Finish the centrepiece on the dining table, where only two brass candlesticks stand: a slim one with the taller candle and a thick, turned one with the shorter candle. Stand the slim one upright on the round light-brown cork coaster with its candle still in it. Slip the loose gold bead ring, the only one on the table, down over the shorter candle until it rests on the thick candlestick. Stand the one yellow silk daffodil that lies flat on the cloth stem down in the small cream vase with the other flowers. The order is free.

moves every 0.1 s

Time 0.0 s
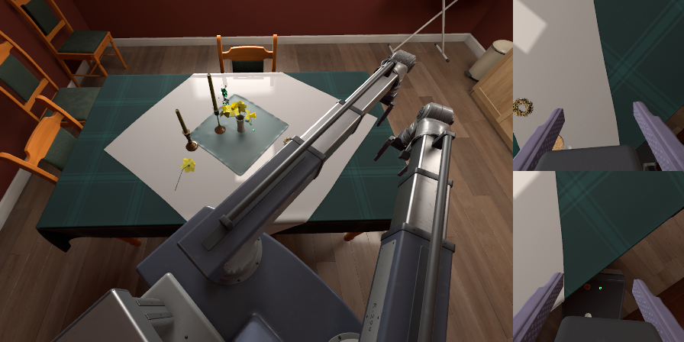C560 R614674355500600500573500432080e603611332 L611674411500600500573500431080e593611393

R500499499 L500499499
R501499502504499498500 L495499503502504500500
R503498506509498495500 L489498508505510499500
R505495511517496491500 L479498515509518499500
R507489515523494487500 L471496520513525500500
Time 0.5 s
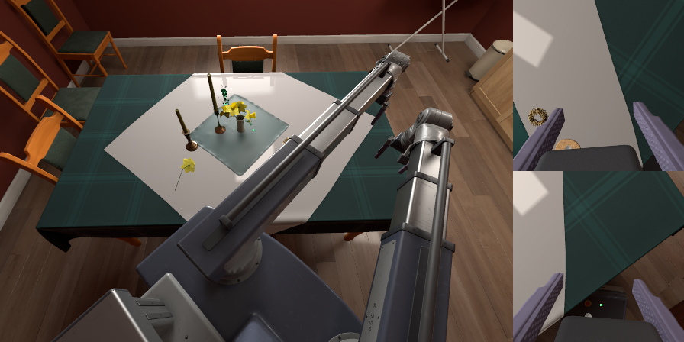C560 R616673358507599515575504435080e601611328 L605673415501600508561505421080e589611392

R508480516528492483500 L465494524516530502500
R509469516531492480500 L461492527518534504500
R507458513533492478500 L460490526519535506500
R505449509532493478500 L460487525519535509500
R502444504530494478500 L461486522519534511500
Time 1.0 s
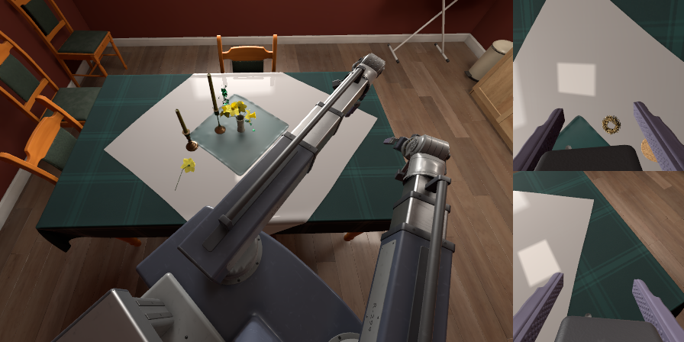C560 R619656365532572562585507448080e590611305 L587669428505593535508535407080e571611387

R500442499528495479500 L461484521519534514500
R497447494524496482500 L461482518519533516500
R496455492519497485500 L462480516519532518500
R497466493513498489500 L463479513519531519500
R497476495509499492500 L464478512519530521500
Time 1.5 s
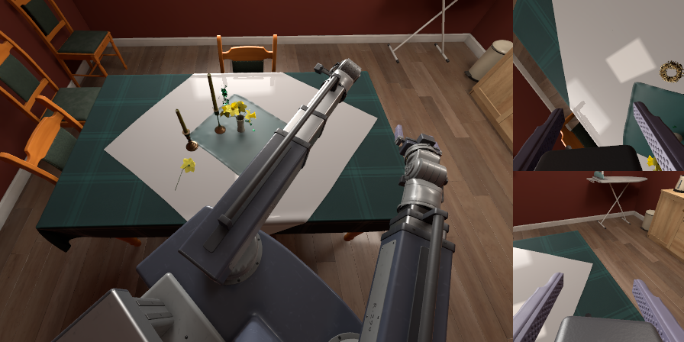C560 R618636362541540582589501455080e581611289 L570662435506581558454553429080e553611379

R498485496506500496500 L465477509518529523500
L466476507518528525500
L467475505518527526500
L469474503518525527500
L471475501517523527500
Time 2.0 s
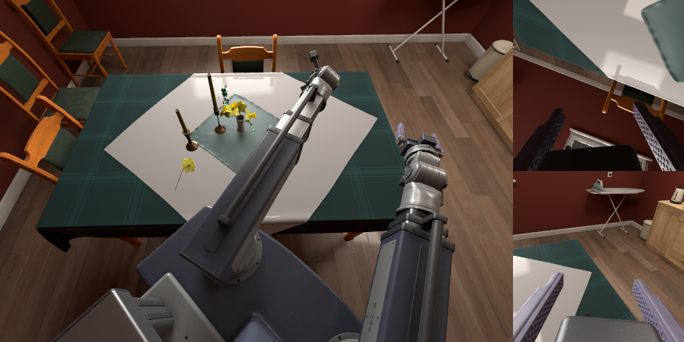C560 R618632362543534584589500455080e580611287 L552650439507562578408535481080e537611369

L475477499515520526500
L479480498513517523500
L483483497511513519500
L488487497508510514500
L491490498506507510500
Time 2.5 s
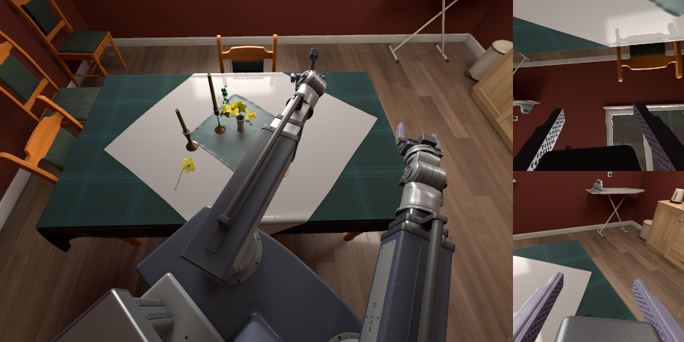C560 R618632362543534584589500455080e580611287 L544642438509550586400504508080e527611362

L495494499504504506500
L498497499
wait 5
R501499500
hold
hold
hold
hold
R500501499 L500501499
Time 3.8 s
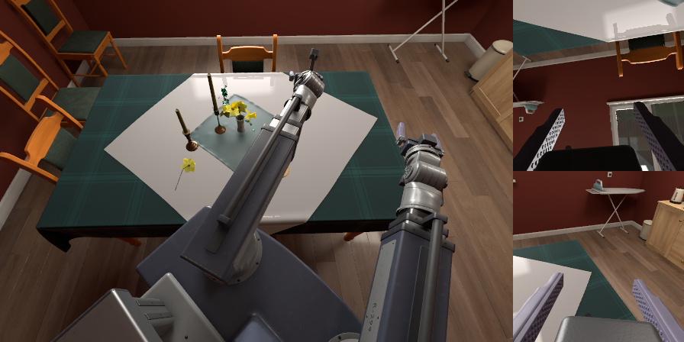C560 R618632362543534584589500455080e580611287 L543641438509548587401500510080e526611361

R500504499 L500504499
R500508499e501509500 L501508500e501509500
R500512500e501512500 L501512500e501512501
R500516500e501516500 L500516500e501516500
R500519500e501520500 L500519499e500520500
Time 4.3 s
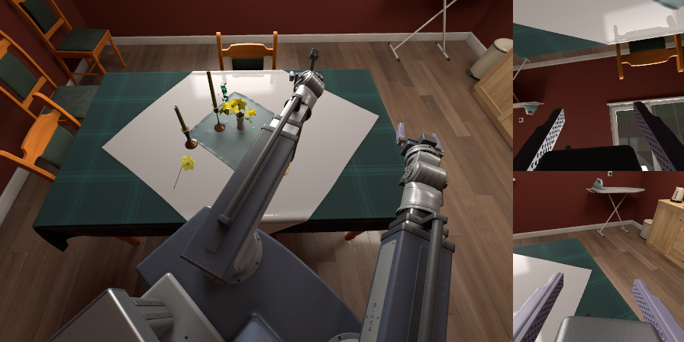C560 R618632362543534584589500455080e580610287 L543641438509548587401500510080e526610361

R500522499e501522500 L500522500e500522500
R500526499e501524500 L500526500e501524501
R501529500e501525501 L500529500e501525502
R501530500e502525502 L500530499e501525502
R500528500e501524501 L500528499e501524501
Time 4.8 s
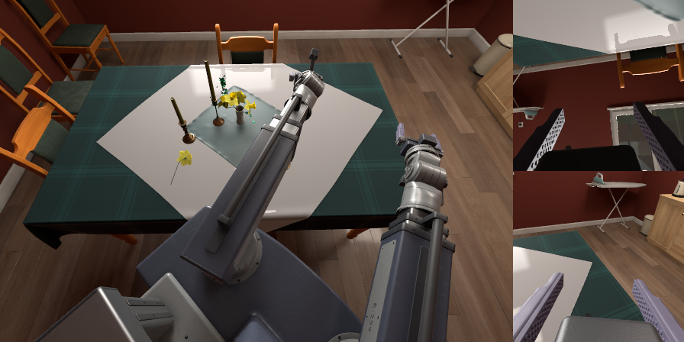C560 R618633362542535583589500455080e580610287 L543642438509549587401500510080e526610361

R500528499e500525500 L500528499e501525501
R500528499e501525500 L500528500502500500500e501525501
R500527499e501525500 L500527500e501525501
R500527500e501525500 L501528500e501525501
R500527500e501524500 L501527499e500524500
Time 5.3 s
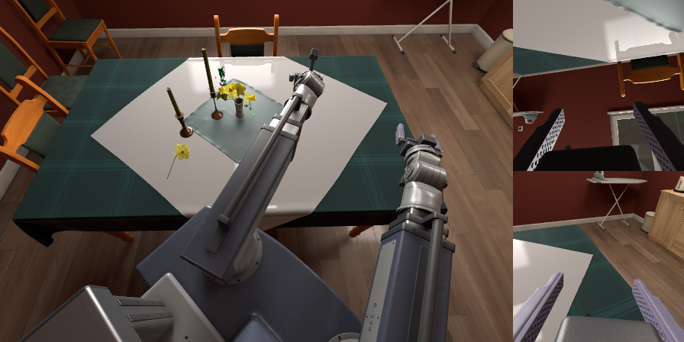C560 R618633362542536583589500455080e580610287 L543642438509550586401500510080e526610361

R500527500e501524500 L500527499e500524500
R500527500e501525500 L500527499e500525500
R500527499e501525500 L500527500e500525501
R500526499e500525500 L500526500e500525500
R500526499e501525500 L500526500e500525500
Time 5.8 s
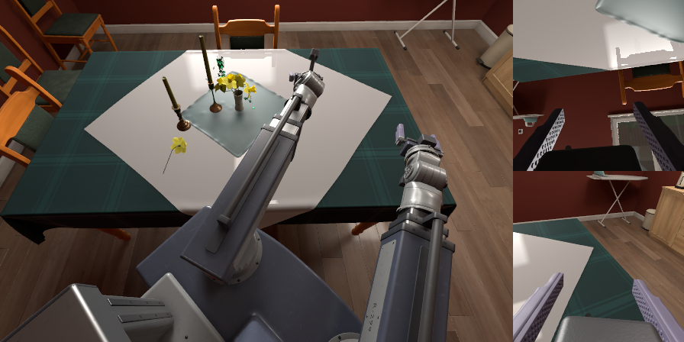C560 R618633361542536583589500455080e580610287 L543642438509549586401500510080e526610361

R500526500e501525500 L500527500e500525500
R500527500e501525501 L500528500e501525501
R501528500e501525501 L500528499e501525501
R501526500e501525500 L500526499e500525500
R500526500e501525500 L501526499e500525500
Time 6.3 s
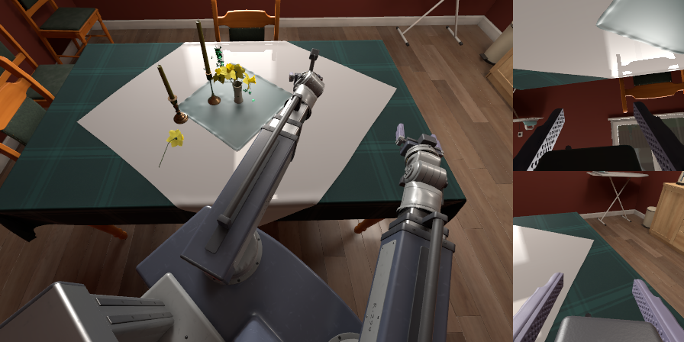C560 R618633362542536583589500455080e581609287 L543642438509549587401500510080e526609361

R500527499e500525500 L501527500e501525501
R500527499e500525500 L500527500e501525501
R500526499e501525500 L500527500e500525501
R500526500e501524500 L500526499e500524500
R500527500e501525501 L500527499e500525501
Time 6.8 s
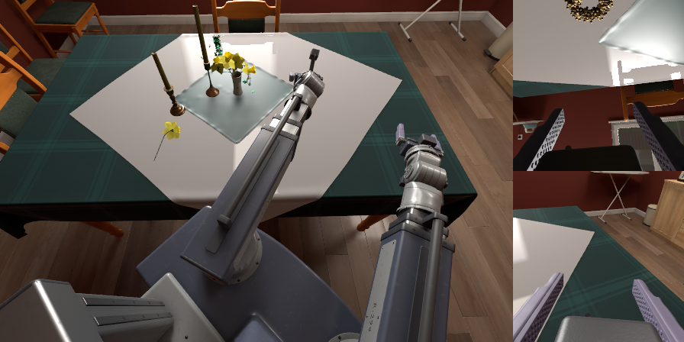C560 R618633361542536583589500455080e580611287 L543642438509549586401500510080e526611361

R500527500e501525500 L500527500e500525500
R500527500e501525500 L500527500e501525501
R500527500e501524500 L500527500e501524501
R500526500e501525500 L500527499e500525500
R500527499e501525500 L501527500e501525501
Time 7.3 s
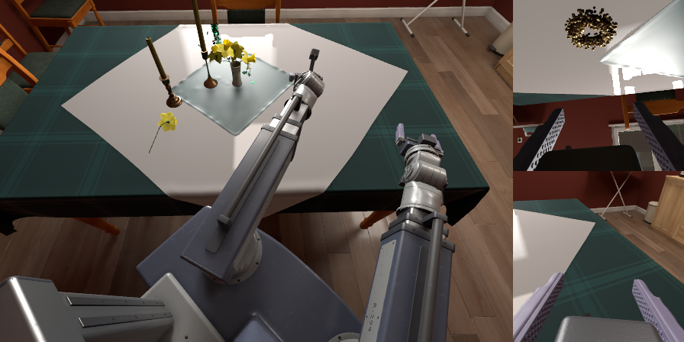C560 R618633362542536583589500455080e580610287 L543642438509550586401500510080e526610361

R500527499e501525500 L501527500e501525500
R500527499e501525500 L500527500e500525501
R500527500e501525500 L500527499e500525500
R500525500e501525500 L500526499e500525500
R500523500e500525500 L500523500e500525499
